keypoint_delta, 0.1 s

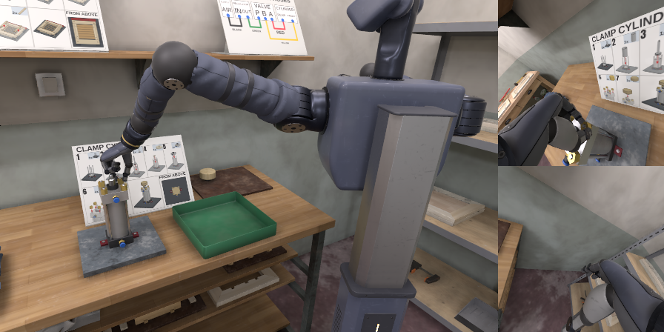R 433 279 1279, 0 100 0, 5 0 100, 96, tips 15 -12 123, 21 106 124, 4 106 125, -13 107 122, -28 104 102. L -397 416 910, 0 100 0, 99 0 -12, 2, tips 21 -35 124, 16 -60 125, 6 -44 67, -10 -41 60, -21 -40 54. Camera 647, 1 37 93, 100 -4 0

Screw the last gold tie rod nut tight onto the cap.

R499500501500501500500501500 L499503501497500497507501503t497468485i506530484m500500497r500499497l500499498
